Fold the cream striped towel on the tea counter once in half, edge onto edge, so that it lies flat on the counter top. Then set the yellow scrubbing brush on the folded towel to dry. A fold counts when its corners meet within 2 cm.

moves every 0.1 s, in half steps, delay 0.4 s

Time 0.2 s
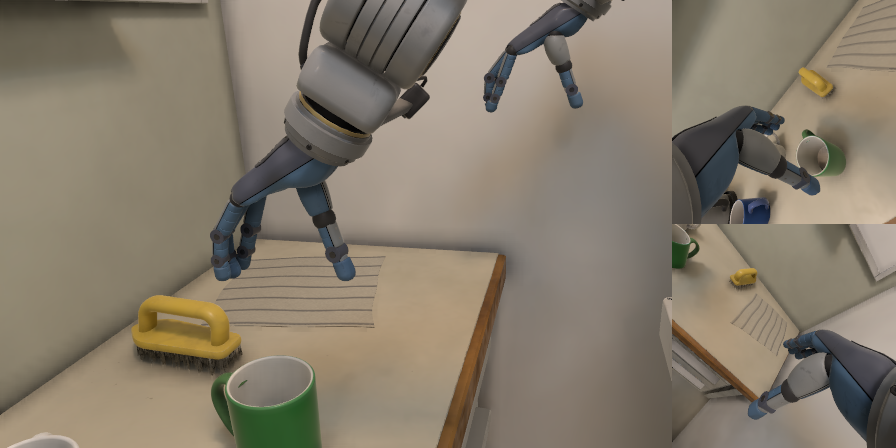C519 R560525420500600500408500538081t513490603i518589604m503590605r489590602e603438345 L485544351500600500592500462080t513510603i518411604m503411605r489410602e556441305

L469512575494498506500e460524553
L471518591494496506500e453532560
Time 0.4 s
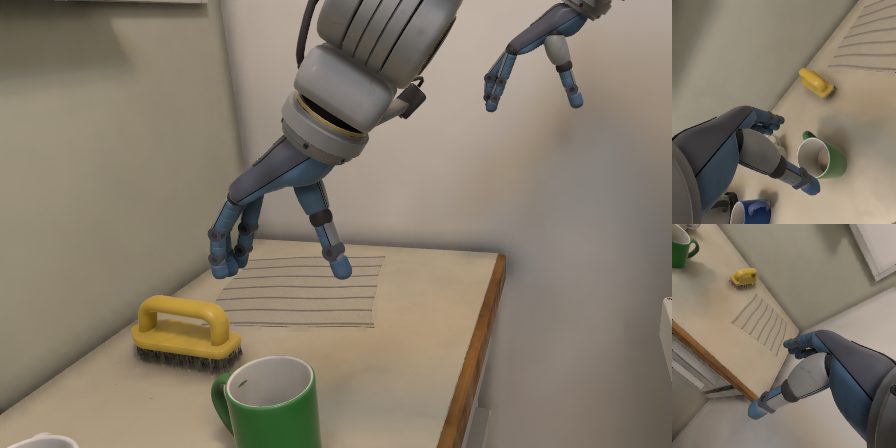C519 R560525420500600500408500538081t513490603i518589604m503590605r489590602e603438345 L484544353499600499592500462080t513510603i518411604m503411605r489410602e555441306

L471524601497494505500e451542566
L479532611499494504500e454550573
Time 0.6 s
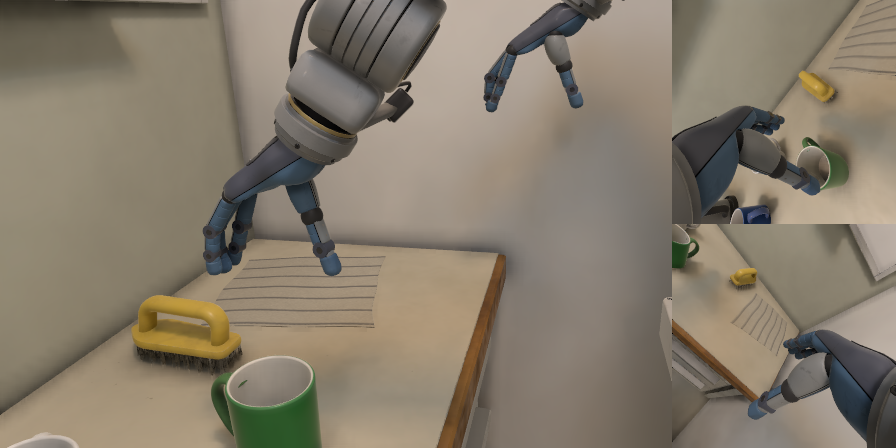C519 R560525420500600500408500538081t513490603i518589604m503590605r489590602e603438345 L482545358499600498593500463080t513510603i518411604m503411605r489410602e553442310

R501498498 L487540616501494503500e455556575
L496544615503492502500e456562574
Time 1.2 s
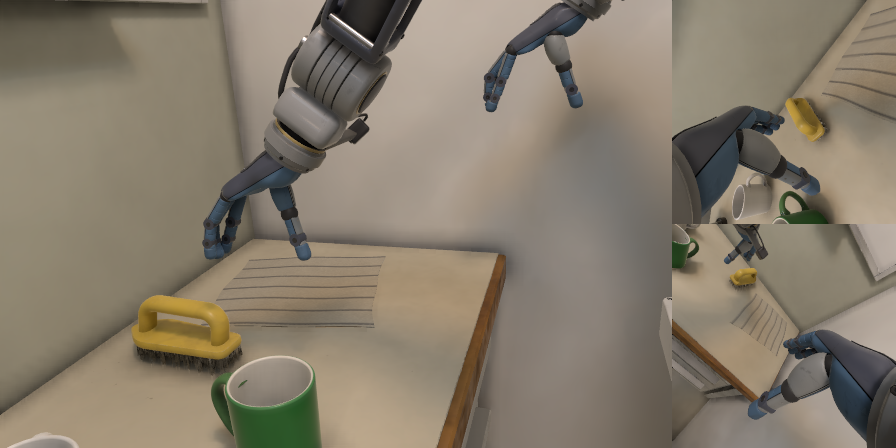C519 R560525420500600500408500538081t513490603i518589604m503590605r489590602e603438345 L474554388495600494594503467080t513510603i518411604m503411605r489410602e538455331

L515544560505488496500e481560540
L512534547505490496500e484548531
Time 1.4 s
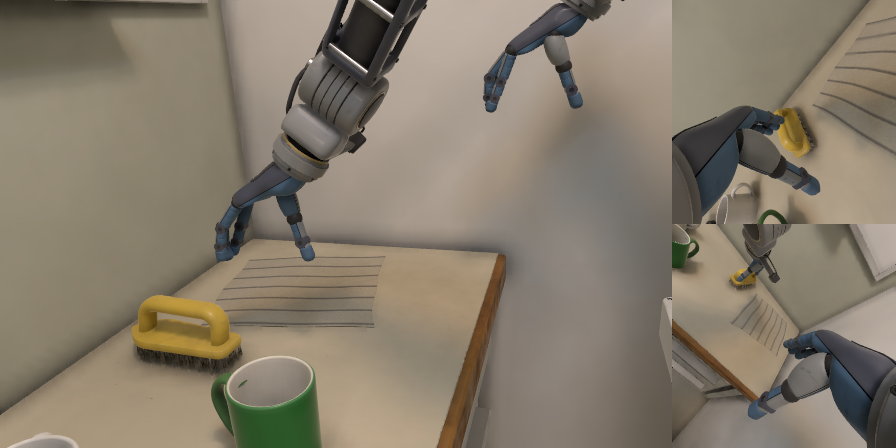C519 R559525420500600500408500538081t513490603i518589604m503590605r489590602e603438345 L474561403496600495596503472080t513510603i518411604m503411605r489410602e534462338

L511526534504492498500e489538524
L508516520503494499500
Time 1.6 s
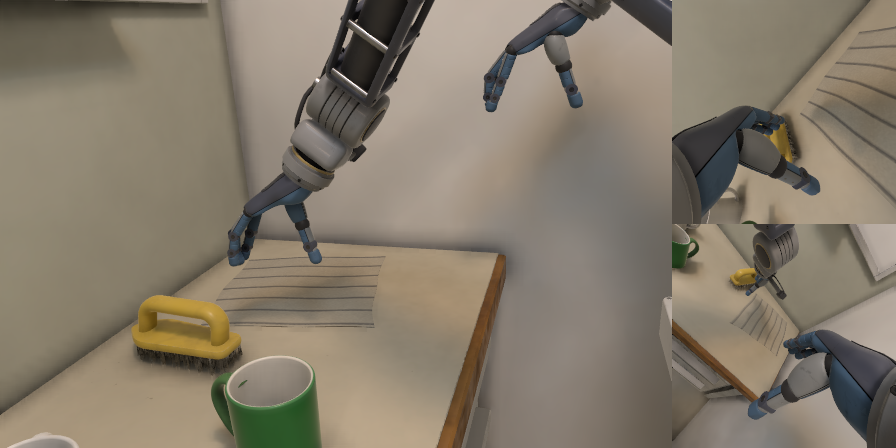C519 R559525420500600500408500538081t513490603i518589604m503590605r489590602e603438345 L475566413497600497597502477080t513510603i518411604m503411605r489410602e530470345

L504506508
L502500501
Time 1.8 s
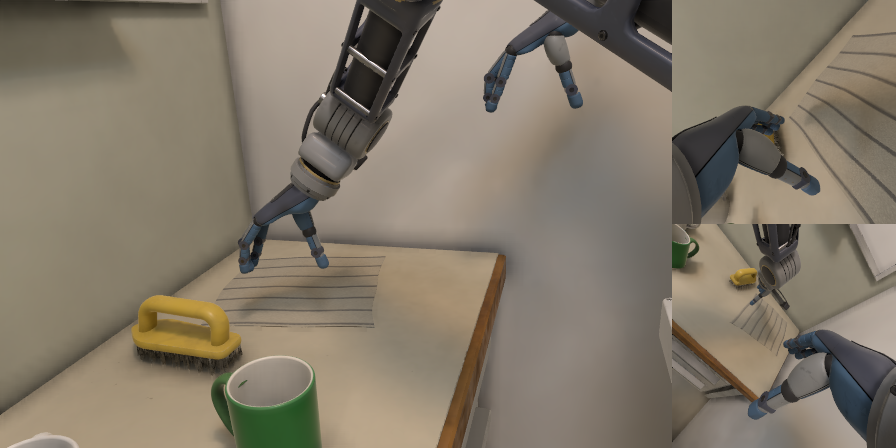C519 R560525420500600500408500538081t513490603i518589604m503590605r489590602e603438345 L477571419499600499598501481080t513510603i518411604m503411605r489410602e528477349

hold
hold
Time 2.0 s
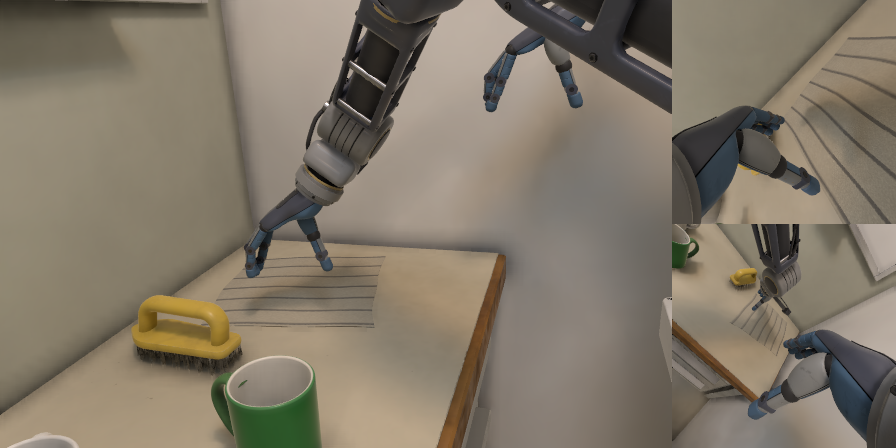C519 R559525420500600500408500538081t513490603i518589604m503590605r489590602e603438345 L478574422500600500599500484080t513510603i518411604m503411605r489410602e527481352

hold
hold
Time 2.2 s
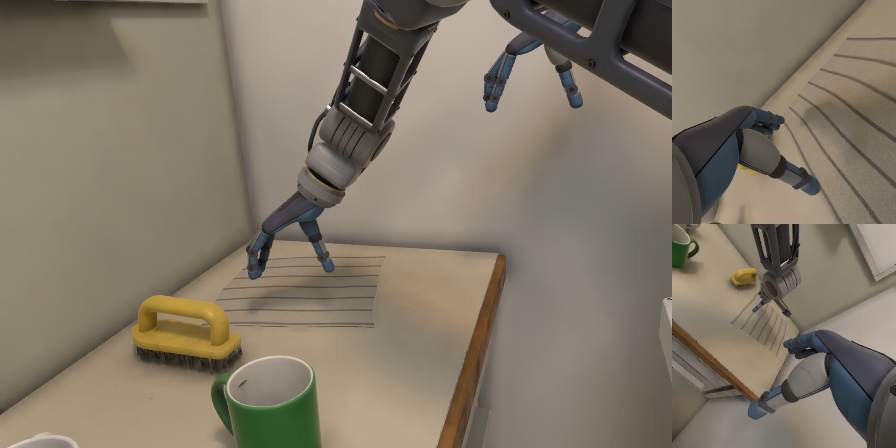C519 R560525420500600500408500538081t513490603i518589604m503590605r489590602e603438345 L478574423500600500599500485080t513510603i518411604m503411605r489410602e527482353

L504496498
hold
L502496497
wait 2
R488508507503498507500t500504501i500496501m500496500r500496500
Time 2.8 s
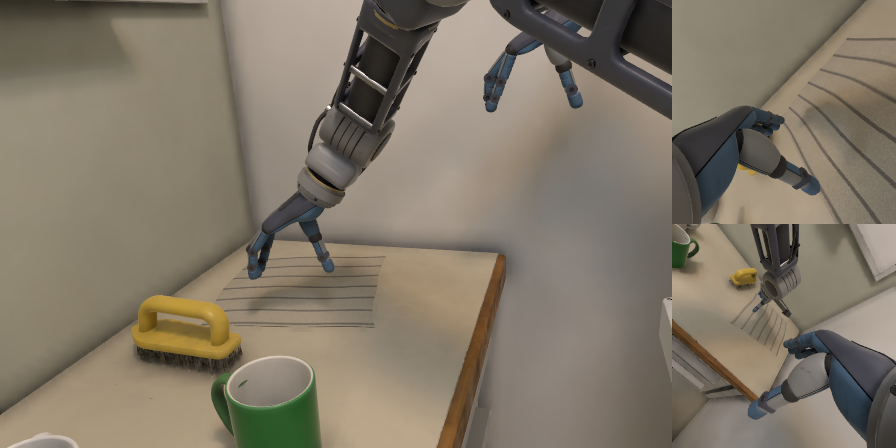C519 R559525420500600500408500538081t513490603i518589604m503590605r489590602e603438345 L478574423500600500599500485080t513510603i518411604m503411605r489410602e527482353

R472518517506494516500t500509503i500495502m500497501
R456528526508490524500t500503501i500497501m500497500
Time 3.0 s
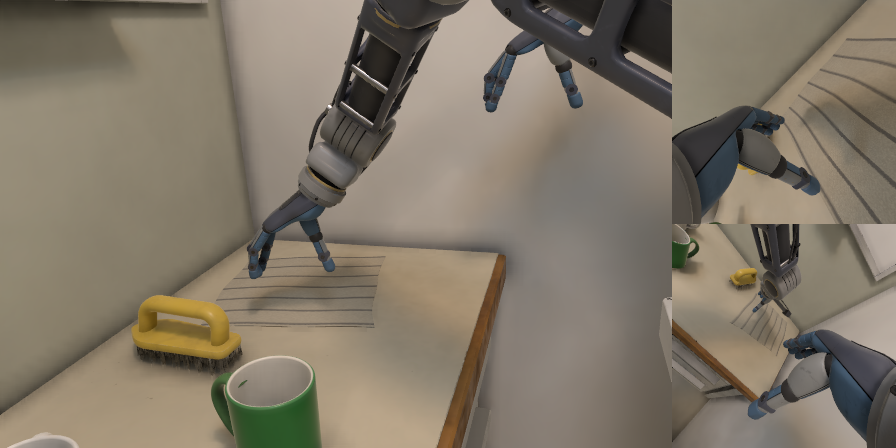C519 R559525420500600500408500538081t513490603i518589604m503590605r489590602e603438345 L478574423500600500599500485080t513510603i518411604m503411605r489410602e527482353

R447532532510488528500m500498500
R441538538511488531500
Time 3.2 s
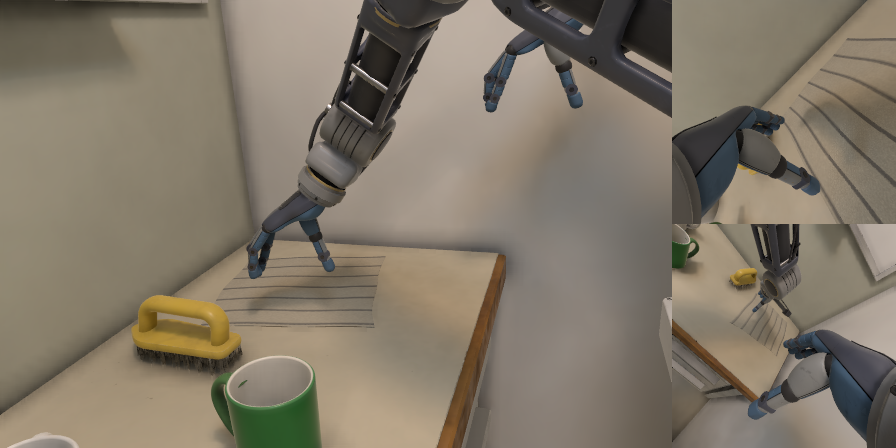C519 R559525420500600500408500538081t513490603i518589604m503590605r489590602e603438345 L478574423499600500599501485080t513510603i518411604m503411605r489410602e527482353

R438540543512488532500
R437540544513488535500
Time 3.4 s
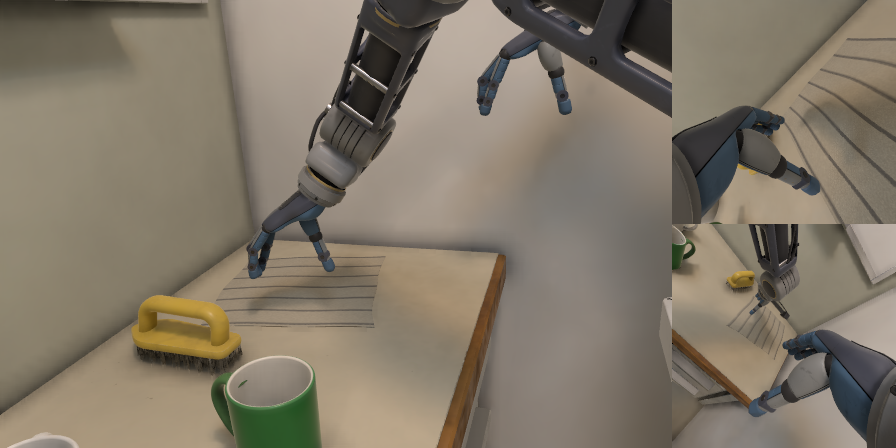C519 R556527422495600502407494536080t513493604i518586605m503587605r490587602e602438349 L478574423500600500599501485080t513510603i518411604m503411605r489410602e527482353

R435538543512488532500
R432540544509488523500
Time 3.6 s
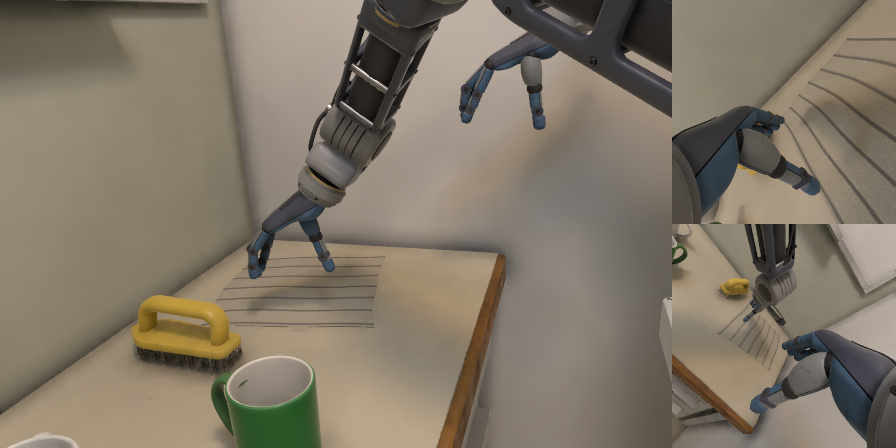C519 R550530426484599504407484532078t513495605i518585606m503586606r490586602e598438357 L478574423500600500599500485080t513510603i518411604m503411605r489410602e527482353

R427540545506490509500
R421540546499494490500
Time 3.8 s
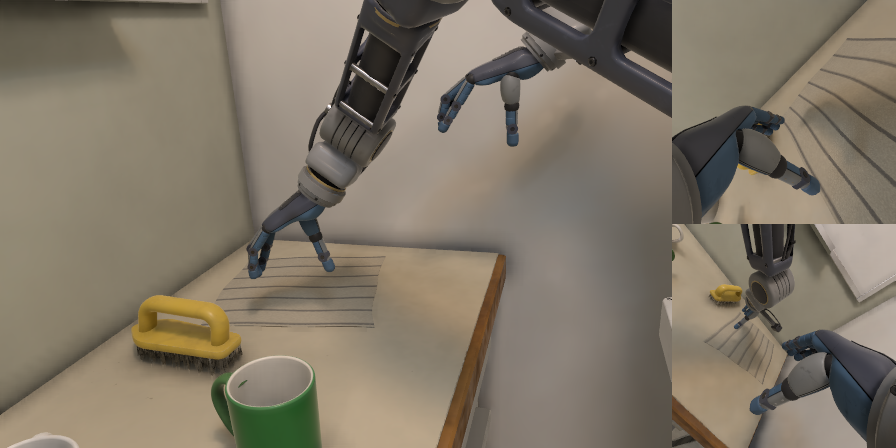C519 R545534429476597506407475528079t512494605i518585606m503585605r490586602e592439368 L478574423500600500599501485080t513510603i518411604m503411605r489410602e527482353

R417538546496496473500
R414538546494498465500
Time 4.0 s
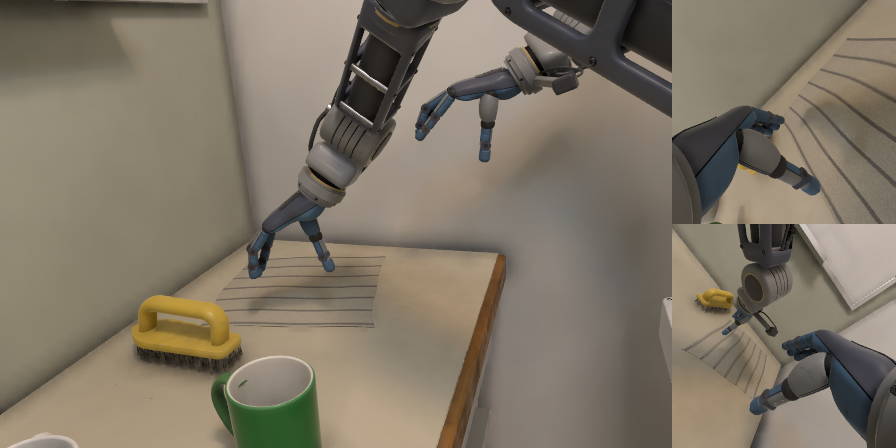C519 R535539435461592509411460521079t512494604i518585606m503585605r490586602e586443380 L478574423499600500599501485080t513510603i518411604m503411605r489410602e527482353

R414538546493500464500
R421538543493498464500
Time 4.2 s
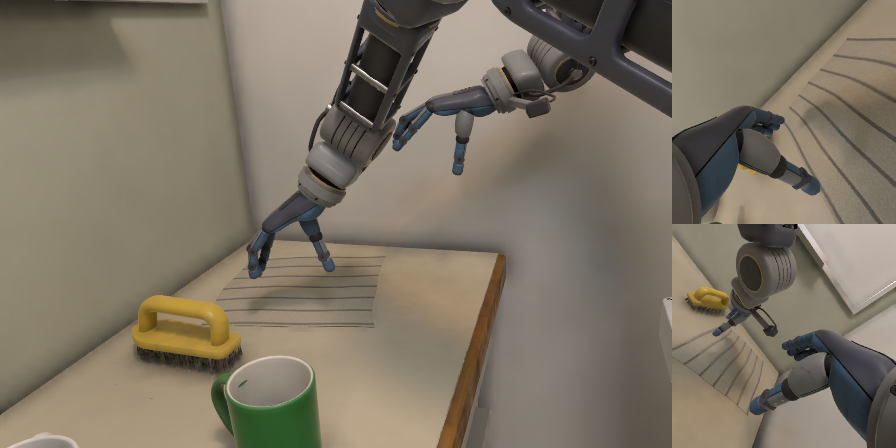C519 R529543439457590510412456517079t512494604i518585606m503585605r490586602e580448389 L478574423499600500599501485080t513510603i518411604m503411605r489410602e527482353

R428538539494498465500
R433542539496500473500
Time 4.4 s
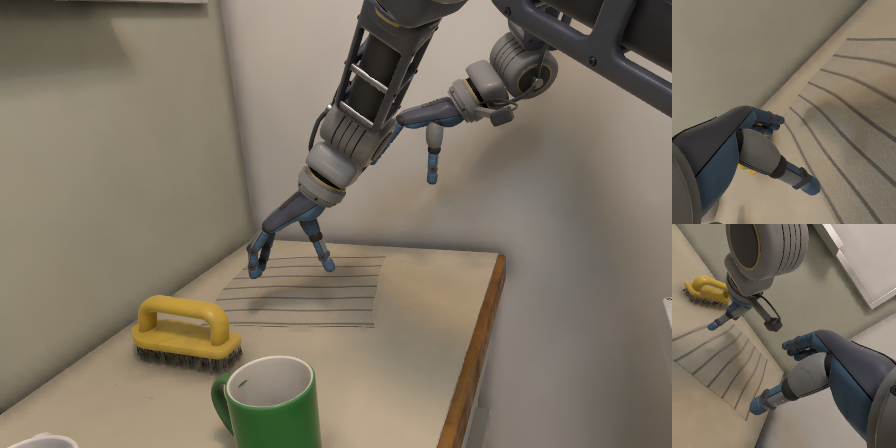C519 R520547444462592508409462516079t512494604i518585606m503585605r489586602e574451393 L478574423499600500599501485080t513510603i518411604m503411605r489410602e527482353

R434550538497500483500
R439556534498500492500
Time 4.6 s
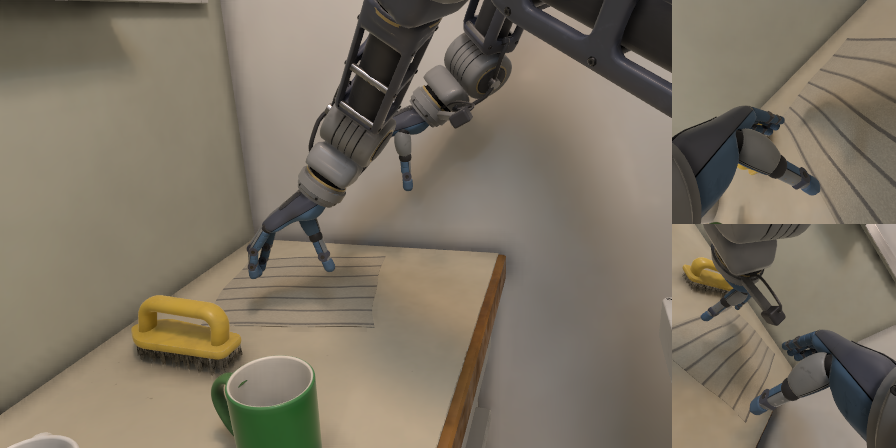C519 R511552450475597505405475516079t512494604i518585606m503585605r489586602e567455396 L478574423499600500599501485080t513510603i518411604m503411605r489410602e527482353

R447554529
R461544522
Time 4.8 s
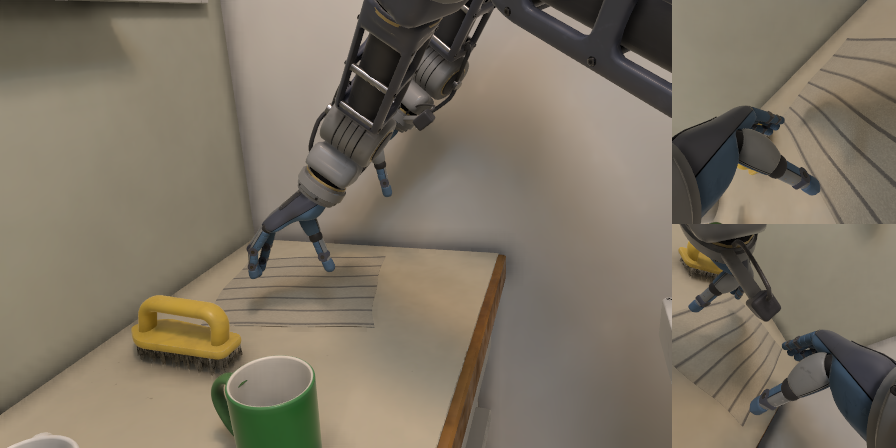C519 R502558455492600502401492515079t512494604i518585606m503585605r489586602e559461398 L478574423499600500599501485080t513510603i518411604m503411605r489410602e527482353

R476530515
R490514508
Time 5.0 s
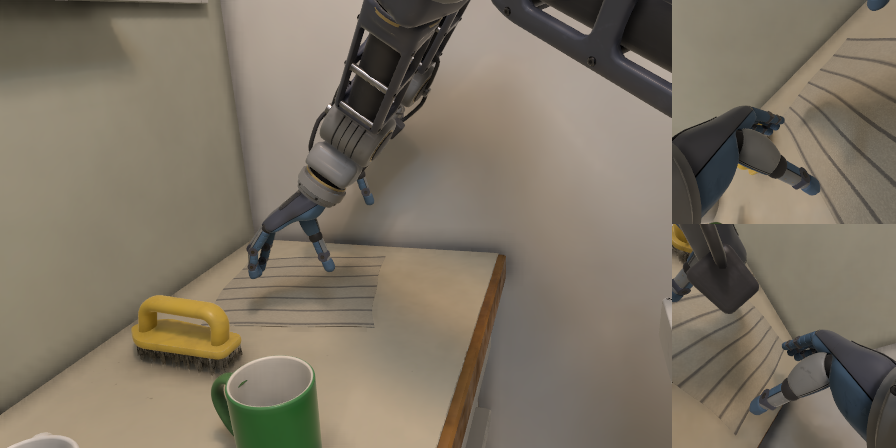C519 R494563460499600500401499515079t512494604i518585606m503585605r489586602e551468401 L478574423499600500599501485080t513510603i518411604m503411605r489410602e527482353

hold
hold
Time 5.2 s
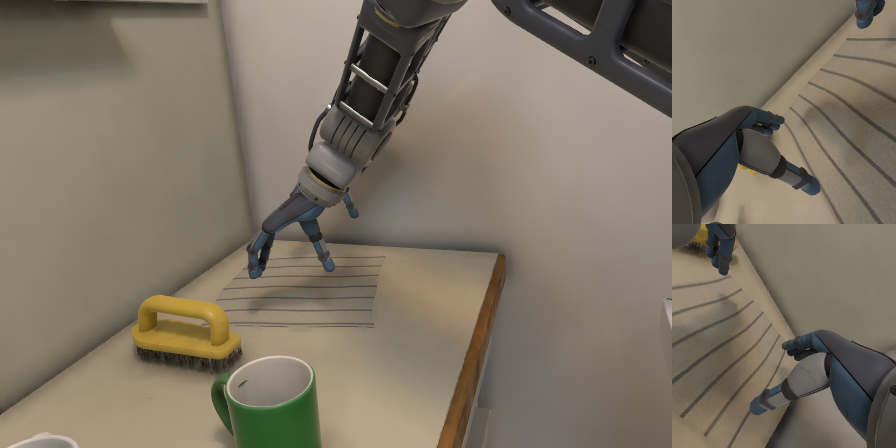C519 R490568462500600500401501515079t512494604i518585606m503585605r489586602e546476404 L478574423499600500599501485080t513510603i518411604m503411605r489410602e527482353

hold
hold
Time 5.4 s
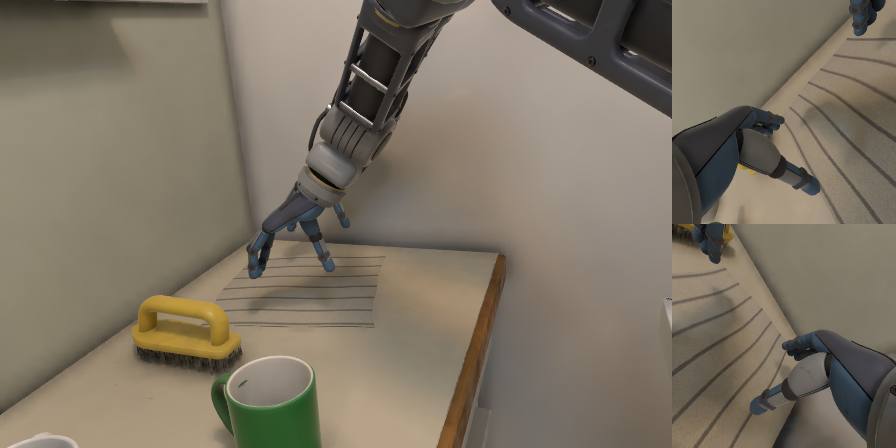C519 R485574465500600500401500515079t512494604i518585606m503585605r489586602e544480406 L478574423499600500599501485080t513510603i518411604m503411605r489410602e527482353

hold
R502496497
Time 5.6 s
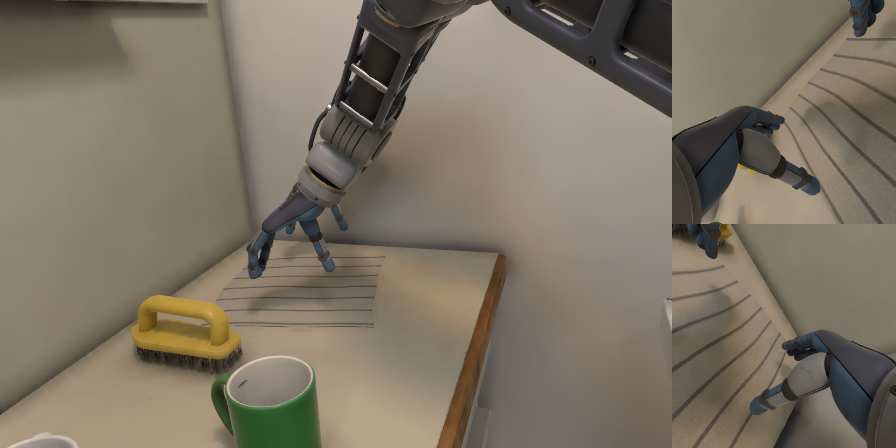C519 R485574465500600500401500515079t512494604i518585606m503585605r489586602e544481407 L478574423500600500599500485080t513510603i518411604m503411605r489410602e527482353

R502494497
R502496497
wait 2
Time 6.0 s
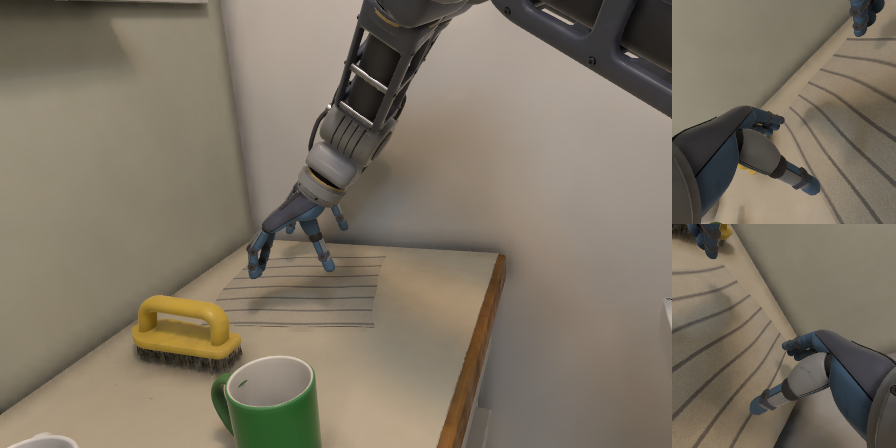C519 R485574465500600500401500515079t512494604i518585606m503585605r489586602e544481407 L478574423500600500599500485080t513510603i518411604m503411605r489410602e527482353

R495518504 L494518506t500496501i500504501m500504500r500504500
R487538508 L486540510t500491503i500505502m500503501
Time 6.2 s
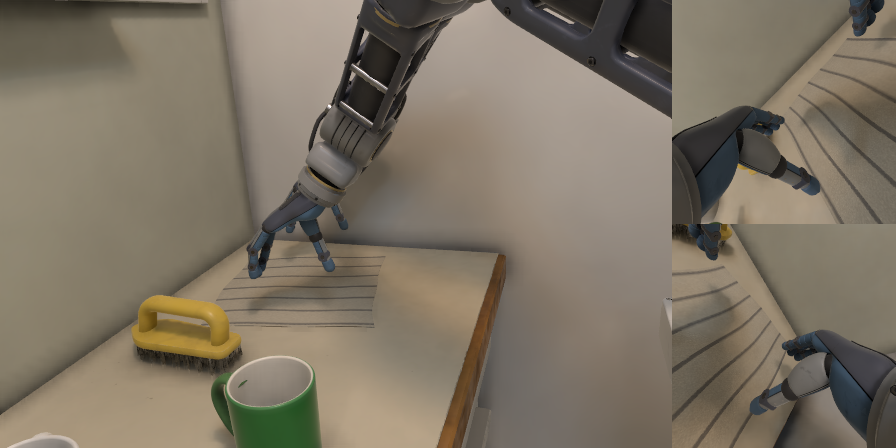C519 R485574465500600500401500515079t512494604i518585606m503585605r489586602e544480407 L478574423500600500599500485080t513510603i518411604m503411605r489410602e527482353

R486548507 L484548506t500497501i500503501m500503500
R486544503 L487544501r500501500
R492538502 L493538500
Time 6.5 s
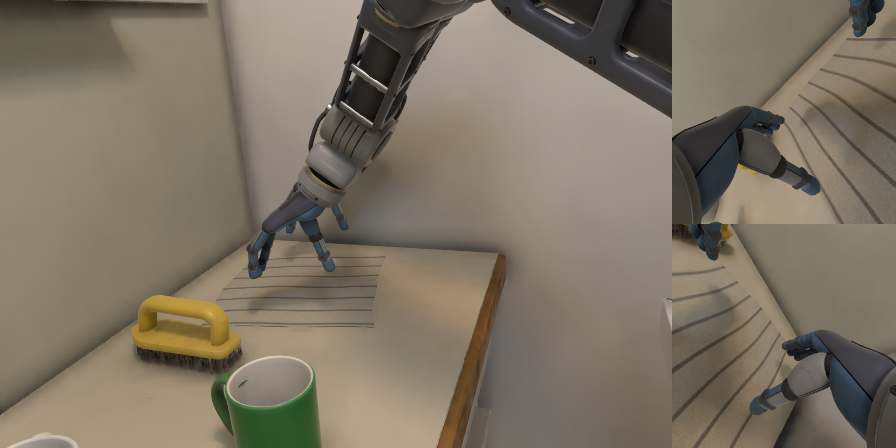C519 R485574465500600500401500515079t512494604i518585606m503585605r489586602e544480407 L478574423500600500599500485080t513510603i518411604m503411605r489410602e527482353

R496532499 L496532499
R498528499 L498526499500500500500
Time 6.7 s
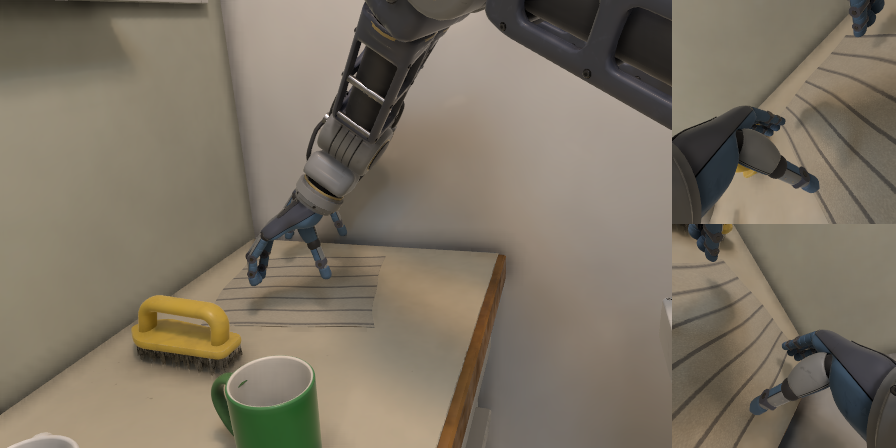C519 R484578466500600500401500515079t512494604i518585606m503585605r489586602e543484408 L477579424500600500599500484080t513507604i518414605m503413605r490413602e526486355

R501524498t500504500i500497500m500496500r500495500 L501524498t500496500i500503500m500505500r500505500
R501516498 L501516498
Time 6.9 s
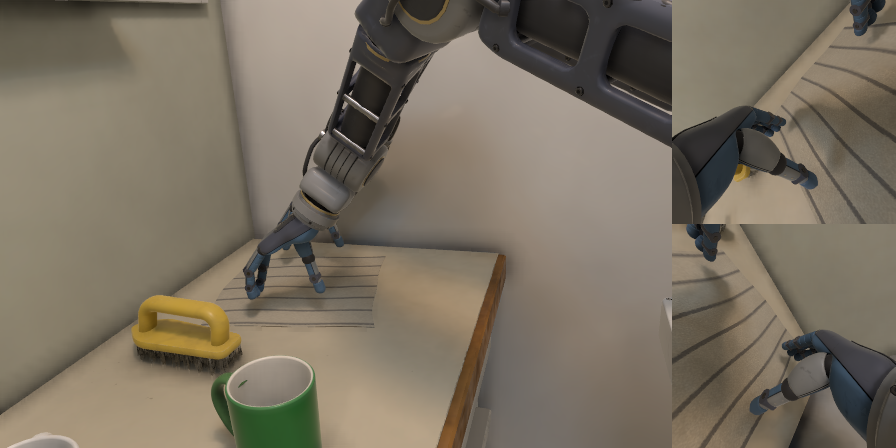C519 R482582467500600500401500515079t512494604i518585606m503585605r489586602e542488410 L475582424500600500599500485077t513505605i518415606m503414606r490414602e525489356

R501506498t500504500i500497500m500495500r500495500 L501508498t500496500i500503500m500505500r500505500
R502506497t500504500i500497500m500495500r500495500 Lt500495500i500504500m500505500r500505500
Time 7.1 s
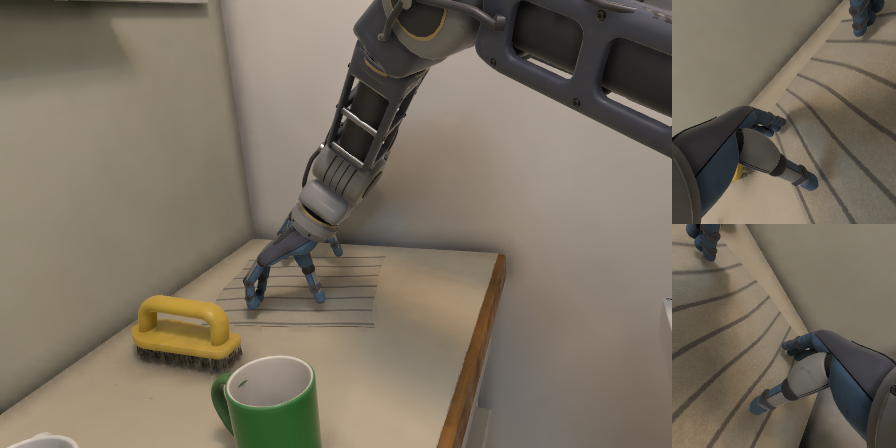C519 R481587467500600500401500515079t512494604i518585606m503585605r489586602e541491411 L474587425500600500599500484079t513506605i518415606m503414605r490414602e525492357

Rt500505500i500496499m500494500r500495500 Lt500494500i500504500m500506500r500505500
Rt500505500r500495500 Li500504499m500506500r500505500
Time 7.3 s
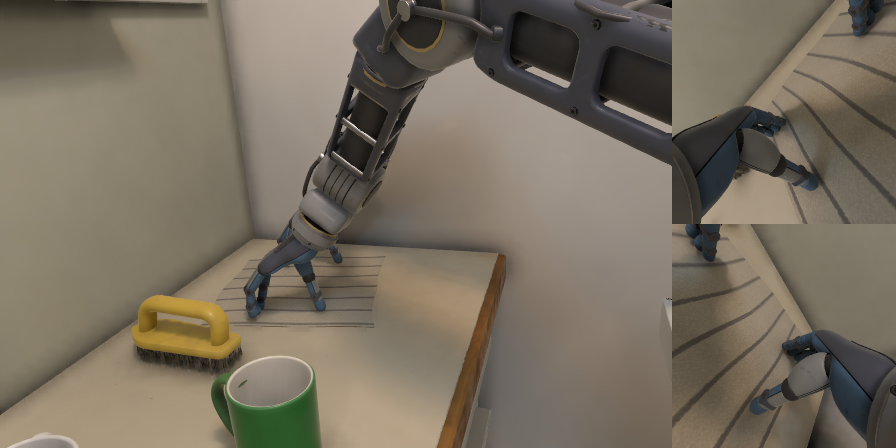C519 R481590467500600500401500515077t513495605i518584606m503584605r490585602e541492412 L474590425500600500599500485077t513505605i518416606m503415605r490415602e525494358

Rt500506500i500496500m500494501r500495500 Lt500494501i500504500m500506501r500505500
Rt500506500i500494500m500494501r500495500 Lt501493501i500505500m500506501r500505500
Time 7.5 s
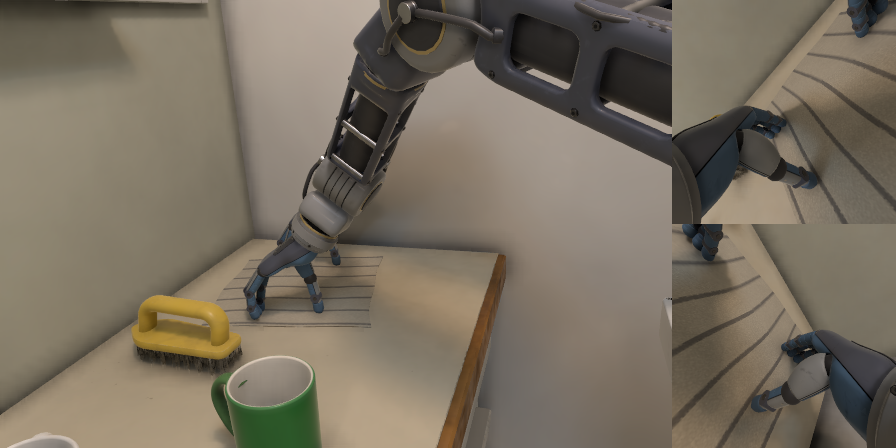C519 R481590467499600500401499515073t512496604i518582606m503583605r490581602e541493413 L474590425499600500599501485074t512504604i518417606m503417605r490419602e525494358

Rt500506500i500493500r500495500 Li500506500r500505500
Rt500506500m500494500r500495500 Li500505500m500505500r500505500
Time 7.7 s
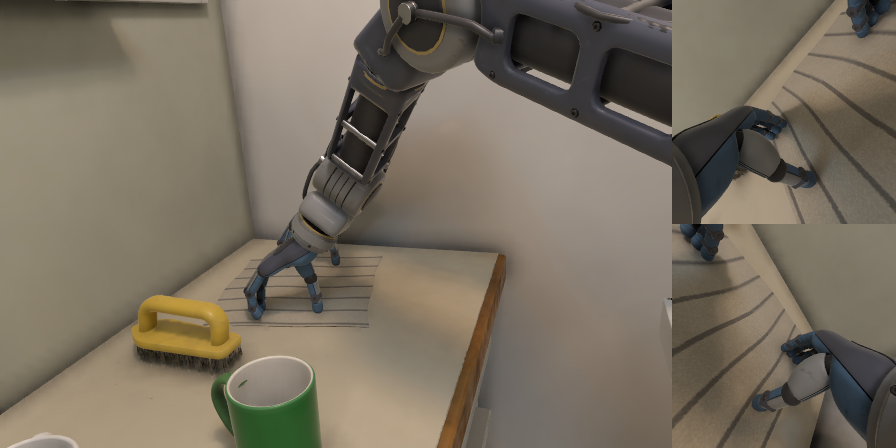C519 R481591467499600500401499515070t512498604i518580606m503581605r490578602e541493413 L474590425499600500599501485070t512502604i518420605m503420605r490422602e525494358

Rt500506500i500494500r500495500 Li500505500m500505500r500505500
R504504498t501507500i500494500m500495500r500495500 Lt500496500i500506500m500505500r500505500
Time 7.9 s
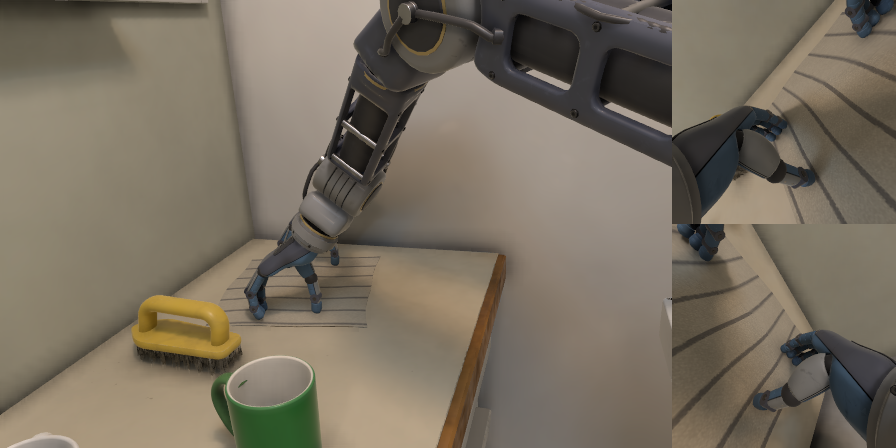C519 R481591467499600500401499515067t512499604i518578605m503580604r490576602e541493413 L474590425499600500599501485067t512501604i518421605m503422604r490424602e525494358

Rm500495501r500495500 L502506497m500505500r500505500
R504502498t500506500i500495500m500495500r500495500 L502504497t500496500i500505500m500505500r500505500
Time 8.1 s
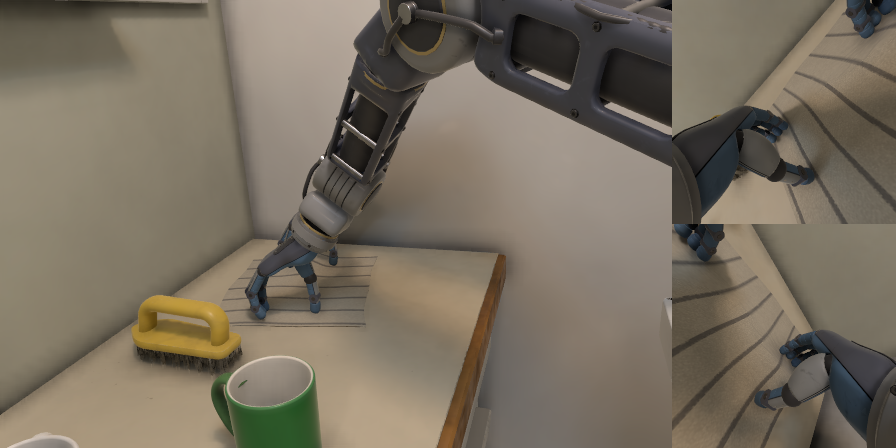C519 R481590467499600501401499515060t512503604i518573605m503577605r490572602e541493413 L474590425499600500599501485061t512499605i517426605m503424605r490428602e525494358

Rt500506500i500495500m500495500r500495500 Lt500495500i500505500m500505500r500505500
Ri500495500m500495500r500495500 Li500505500m500505500r500505500
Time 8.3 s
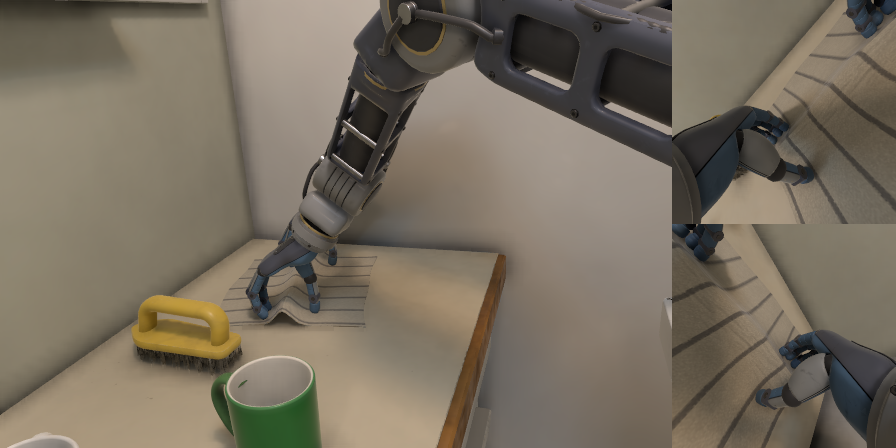C519 R481590467499600500401499515055t512504604i518570605m503575605r490569602e541493413 L474590425499600500599501484058t512498605i517428605m503426605r490431602e524494358

R502502497t500505500i500496500m500496500r500495500 Lt500495500i500505500m500504500r500505500
R502500497t500505500i500496500m500496500r500495500 L503502495t501495500i500504500m500504500r500505500
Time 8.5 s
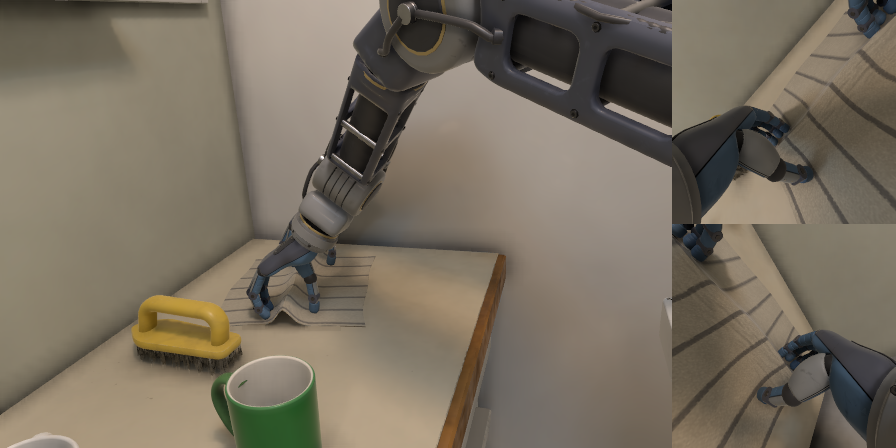C519 R481590467500600500401500515049t512507604i518567605m503572605r490565602e541493413 L474590425500600500599500484054t512497605i517431605m503429605r490434602e524494358

Ri500496500m500496500r500495500 Lt501494500i500505500m500504500r500505500
Rt500505500i500496500m500496500r500495500 L502502497t500494500m500504500r500505500
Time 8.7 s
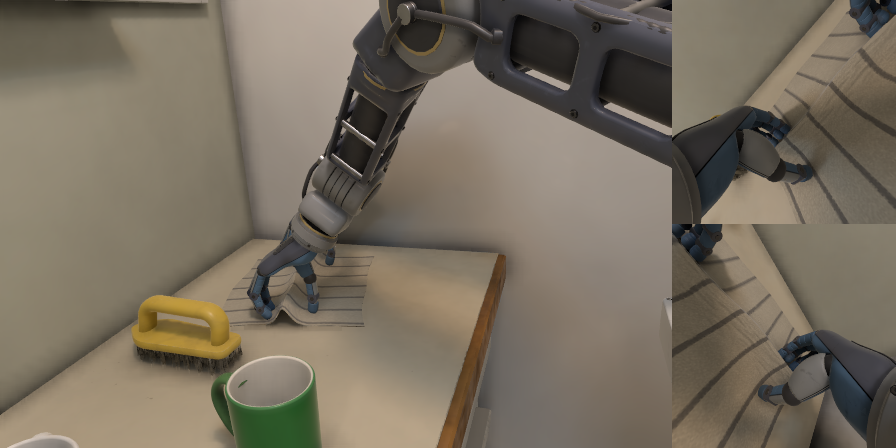C519 R481590467500600500401500515046t512509604i518565605m503570605r490563602e541493413 L474590425500600500599500485051t512496605i517433605m503431605r490437602e524494358

Ri500496500m500496500r500495500 Lt500494500i500504500m500504500r500505500
Rt500504500i500496500m500496500r500495500 Lt500494500i500504500m500504500r500505500
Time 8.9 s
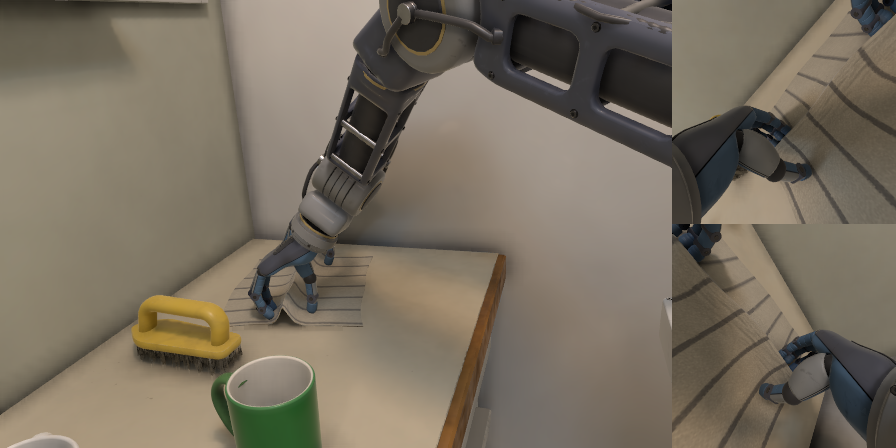C519 R481590467500600500401500515041t512511604i518562605m503567605r490560602e541493413 L474590425500600500599500485046t512494604i518436605m503434605r490440602e524494358

Rt500504500i500496500r500495500 Lt500494500i500504500m500504500r500505500
Rt500504500i500496500m500496500r500495500 Lt500494500i500504500m500504500r500505500
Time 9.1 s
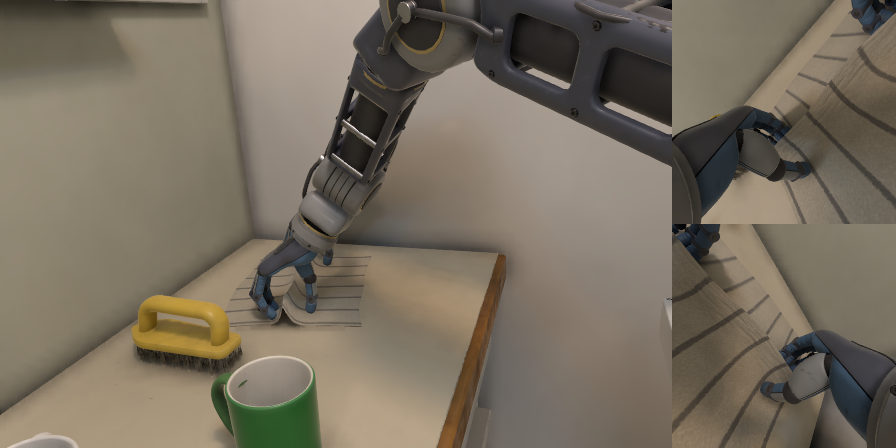C519 R481590467500600500401500515035t512514604i518560605m503564605r490556602e541493412 L474590425500600500599500485041t513491604i518439605m503437605r490444602e524494358

Rt500504500i500496500r500495500 Lt500494500i500504500m500504500r500505500
Rt500504500i500496500m500496500r500495500 Lt500494500i500504500m500504500r500505500
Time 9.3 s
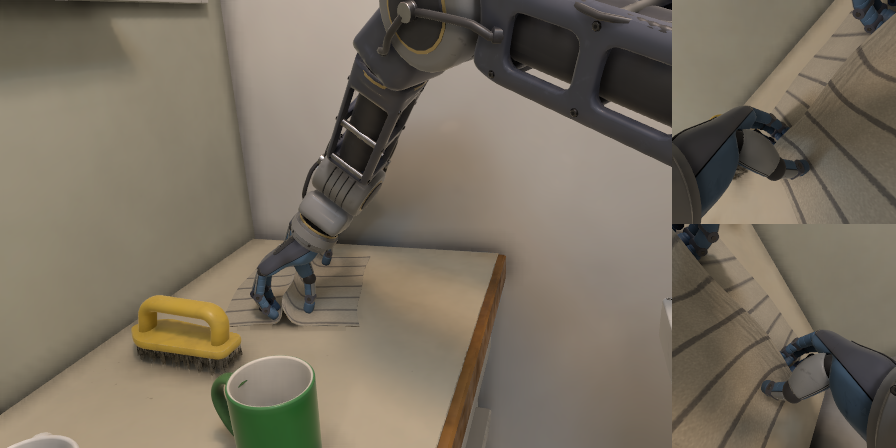C519 R481590467500600500401500515031t512516604i518557605m504562605r490553602e541493412 L474590425500600500599500484035t512488604i518441605m503439605r490447602e524494358

Rt500504500i500496500m500496500r500495500 Lt500494500i500504500m500504500r500505500
Rt501500500i500496500r500494500 Lt500494500i500504500m500504500r500505500
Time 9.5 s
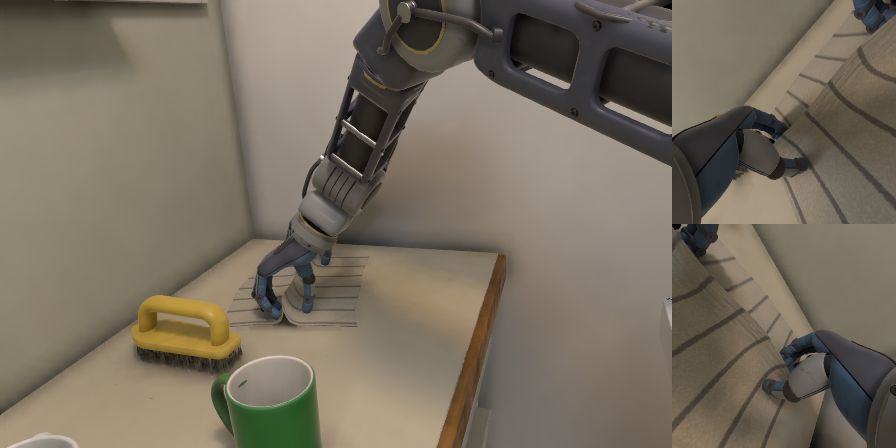C519 R481590467500600500401500515027t512518604i518555605m504560605r490550602e541493412 L474590425500600500599500484030t512486604i518443605m504442605r490450602e524494358

R501500498t500499500i500496500m500496500r500494500 L502502497t500493500i500504500m500504500r500505500
Ri500495500 Lt500493500i500505500m500504500r500505500
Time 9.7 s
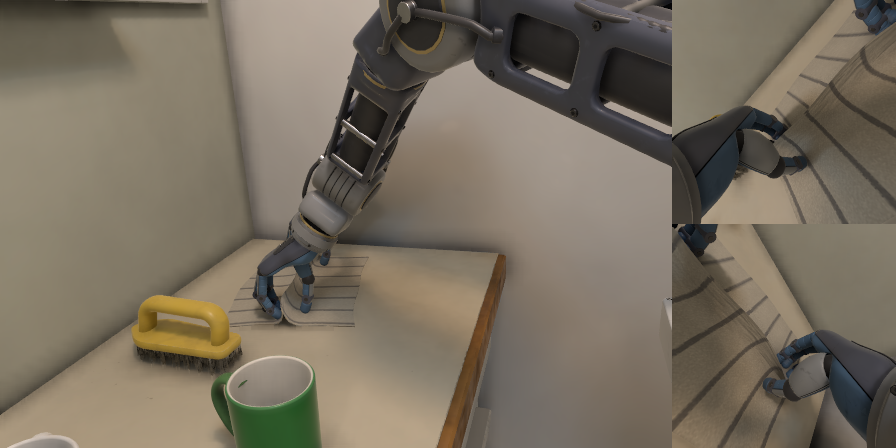C519 R481590467500600500401500515023t512520604i518553605m504558605r490547602e541493412 L474590425500600500599500484025t512483605i518446605m504444605r490453602e524494358

Ri500495500m500496500 Lt500493500i500505500m500504501
Ri500495500m500496500 Lt500492499i500506499m500504500
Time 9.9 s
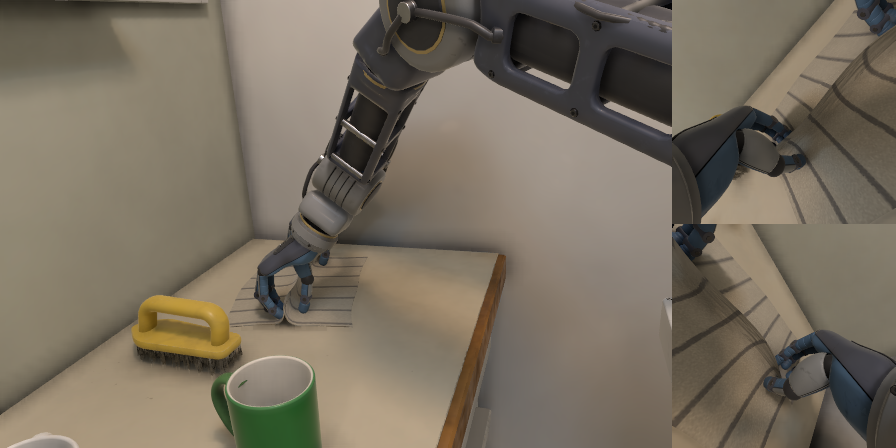C519 R481590467500600500401500515019t512522604i518550605m504555605r490544602e541493412 L474590425500600500599500484020t512480605i518448605m504446605r490456602e524494358

Ri500495499 Lt500497499i500506499m500505500r500501499
Ri500494498m500496500 Li500506500m500506500
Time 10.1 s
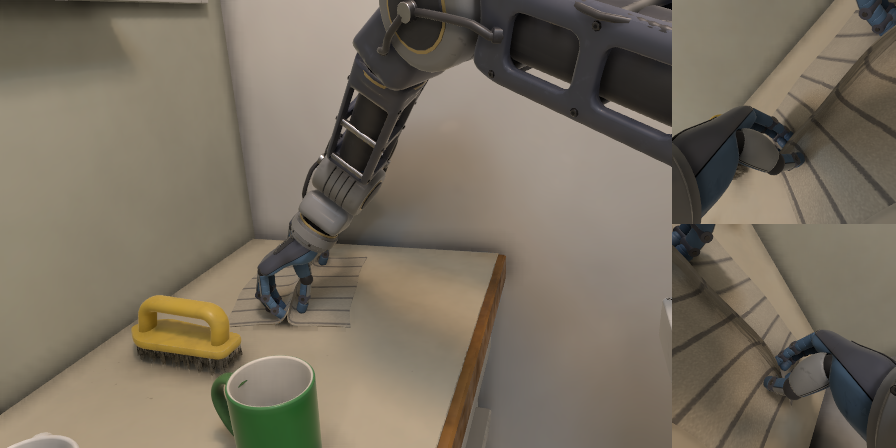C519 R481590467500600500401500515017t512521604i518548605m504553605r490540603e541493412 L474590425500600500599500484015t512478605i518450605m504449605r490459603e524494358

Rm500496500 Li500506499m500505500
Rm500496500 Li500506499m500505500
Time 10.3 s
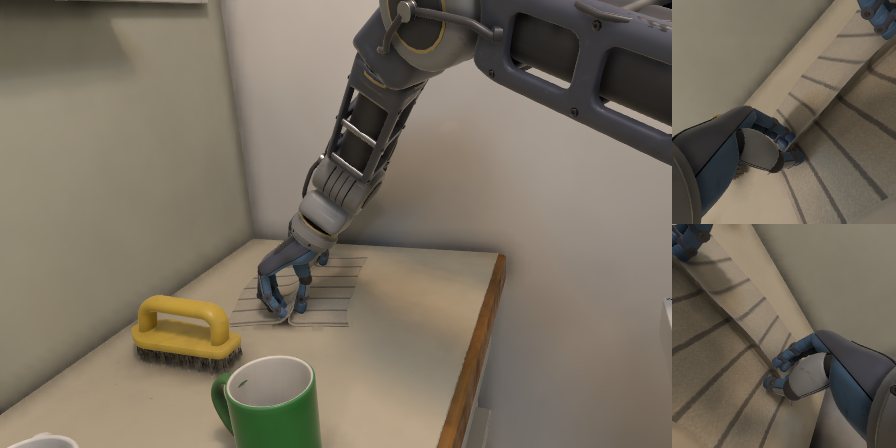C519 R481590467500600500401500515015t512521604i518545605m504551605r490538603e541493412 L474590425500600500599500485012t512477605i518452606m504451605r489461603e524494358

Ri500499500m500496500 Lt501496500
Rm500495500 L504502498t502482495i499508497m500504498
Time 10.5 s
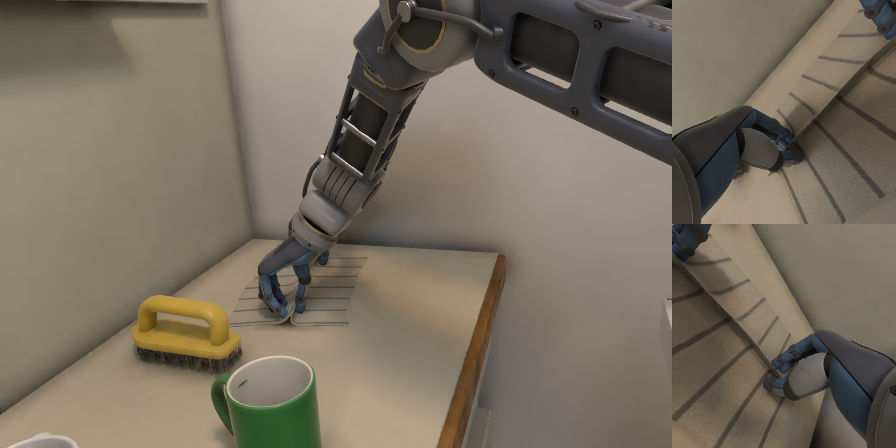C519 R481590467500600500401500515013t512520604i518543606m504549605r490538603e541493412 L474590425500600500599500484009t512476605i518454606m504454605r489461603e524494358

Ri500499500m500495500 Lt504468487i498515493m501508495
Ri500503501m500495500 Lt506460478i497521488m501511493
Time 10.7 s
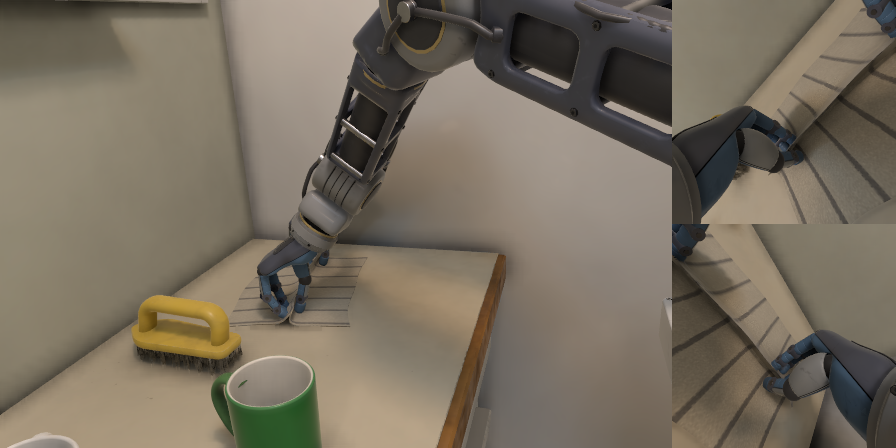C519 R481590467500600500401500515011t512520604i518540604m504547605r490538602e541493412 L474590425500600500599500485006t512476605i518457606m504457606r489462602e524494358

Rt500504500m500497500 Lt506461479
Rt502519496i499494498m500497498
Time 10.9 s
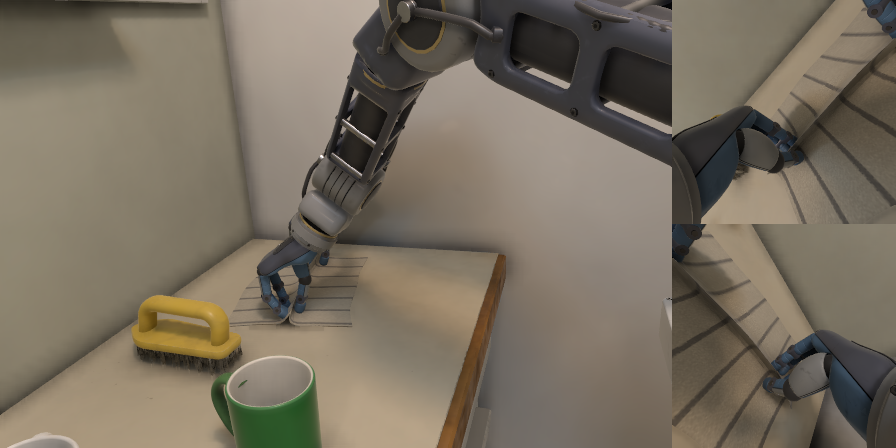C519 R481590467500600500401500515010t512520604i518539604m504545605r490538602e541493412 L474590425500600500599500485003t512476605i518459605m503459606r489462602e524494358

Rt503532489i498485493m501494496 Lm500512493
Rt505537482i497480489m501491494 Li497522487
